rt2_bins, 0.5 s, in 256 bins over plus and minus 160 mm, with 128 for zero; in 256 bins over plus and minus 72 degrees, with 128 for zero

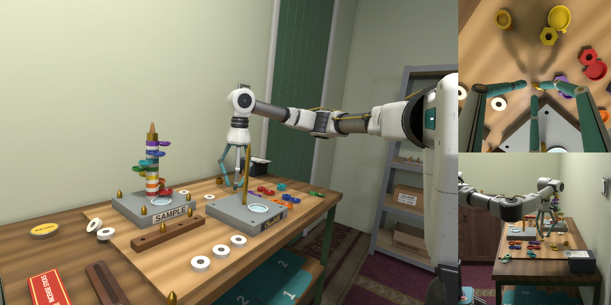R 568 -162 50, 0 1 -100, -99 -11 0, 27, tips 0 -24 200, 15 9 200, -16 9 200. Base. Camera 153 497 310, 55 -81 -18, -82 -57 7

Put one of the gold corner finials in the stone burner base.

0 128 129 117 127 128 128 215 128 128 128 128 128 128 128 128 128 128 128 128
